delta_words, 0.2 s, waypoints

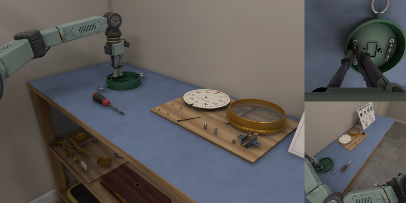R -184 399 1191, 0 100 0, 68 0 -74, 12. Base. Camera 444, -1 42 91, 100 3 0

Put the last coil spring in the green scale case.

R right 1 down 4 tipaway 0 close 5 B500500500
